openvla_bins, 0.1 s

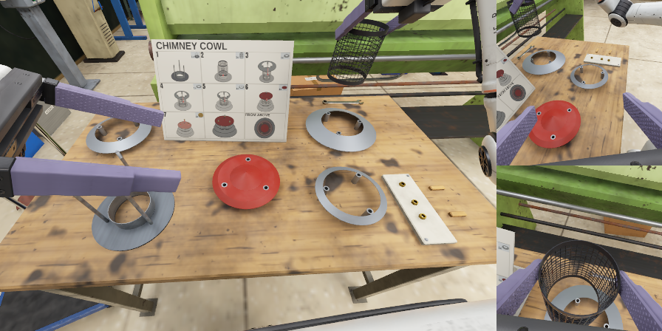R 285 -334 500, -11 -14 98, 99 -10 10, 108. L -115 -28 257, 79 10 60, 41 64 -65, 128. Base. Camera 475, 0 -65 -76

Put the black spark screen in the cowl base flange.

127 128 128 128 128 128 199 128 128 128 128 128 128 255 117 128 135
